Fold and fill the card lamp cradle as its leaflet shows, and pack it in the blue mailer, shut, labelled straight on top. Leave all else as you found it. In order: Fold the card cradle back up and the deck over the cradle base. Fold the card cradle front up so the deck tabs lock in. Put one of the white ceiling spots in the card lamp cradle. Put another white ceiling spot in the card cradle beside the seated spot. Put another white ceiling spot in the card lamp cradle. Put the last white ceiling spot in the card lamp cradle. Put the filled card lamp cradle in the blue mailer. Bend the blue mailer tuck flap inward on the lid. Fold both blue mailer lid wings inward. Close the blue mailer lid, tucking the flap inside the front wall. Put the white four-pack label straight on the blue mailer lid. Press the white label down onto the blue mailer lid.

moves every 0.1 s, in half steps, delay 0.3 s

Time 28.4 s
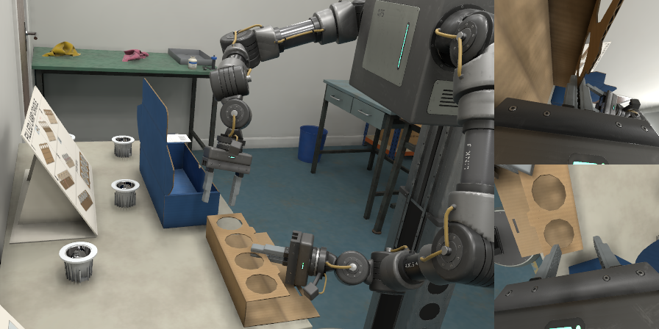C522 R495633504492596472407483468058e499552586 L517643474402503521496400499002e605600419

R500504496
hold
hold
hold
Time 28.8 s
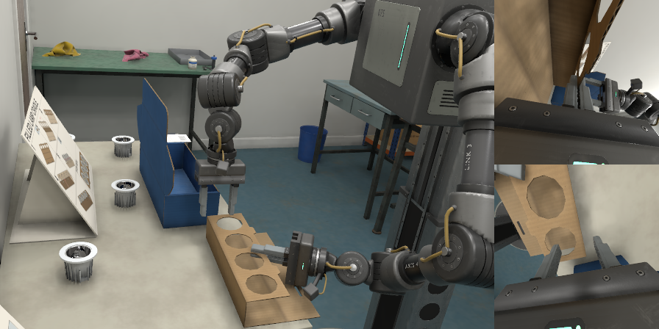C522 R495637499503600491405500470058e504549562 L517643474402503521496400499002e605600419

hold
R497524497502500501500
R495548496
R498562495
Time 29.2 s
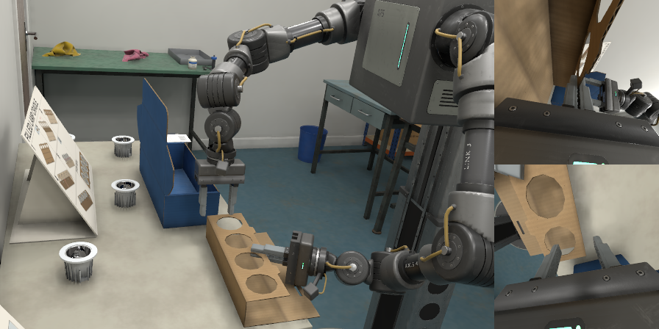C522 R495637499503600491405500470058e504549561 L517643474402503521496400499002e605600419

R498562495
R501562494
R501558494
R502548496
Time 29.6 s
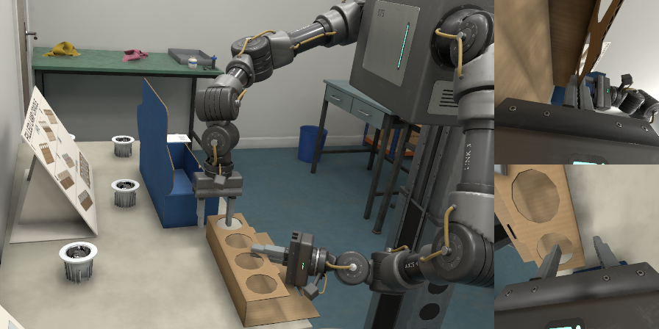C522 R495646499503600492405500470058e507553558 L517643474402503521496400499002e605600419

R501536498
R500520500
hold
hold
